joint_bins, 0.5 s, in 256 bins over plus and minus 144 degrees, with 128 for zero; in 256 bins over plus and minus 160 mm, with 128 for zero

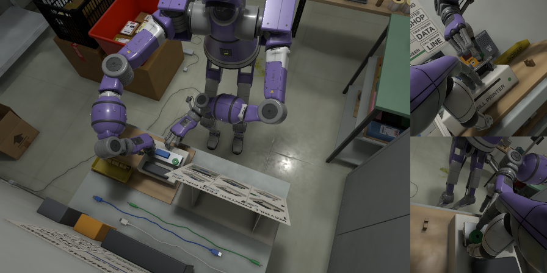R joints 109 34 -96 51 122 -101 -125, 524 -240 110, 0 0 -100, -79 62 0, 19, tips 15 23 124, 15 71 126, 6 43 74, -10 40 66. L joints 88 12 -109 108 -16 -71 97, 447 -152 52, 45 -26 -85, -73 43 -52, 60, tips 15 -10 124, 24 -85 125, 6 -85 125, -10 -40 66. Torso joints 432. Base. Camera 887 152 1086, -43 -15 -89, -22 97 -6

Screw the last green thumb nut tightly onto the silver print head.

128 128 128 128 128 128 128 29 127 129 128 128 120 128 128 128 128 128 128 128 128 128 128 128 128 128 128 158 128 128 128 128 128 128 129 128 128 128 128 128 128 128 128 128
